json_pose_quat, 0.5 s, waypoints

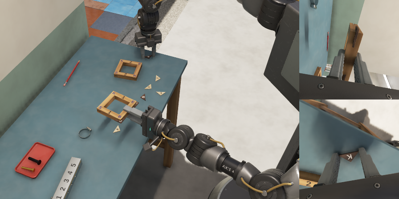R 336 -677 13, 0 0 -100, -99 11 0, 38. L 574 -292 124, 58 -81 0, 0 0 100, 19. Camera 814 457 1014, -27 -63 -73, -92 39 1
{"right": {"position": [0.336, -0.677, 0.013], "rotation": [0.001, 0.668, -0.744, 0.001], "gripper": 0.038}, "left": {"position": [0.574, -0.292, 0.124], "rotation": [0.672, 0.675, 0.216, 0.216], "gripper": 0.019}}

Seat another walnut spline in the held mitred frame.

{"right": {"position": [0.352, -0.662, 0.071], "rotation": [-0.003, 0.885, -0.466, -0.004], "gripper": 0.029}, "left": {"position": [0.574, -0.293, 0.125], "rotation": [0.672, 0.674, 0.216, 0.216], "gripper": 0.000}}
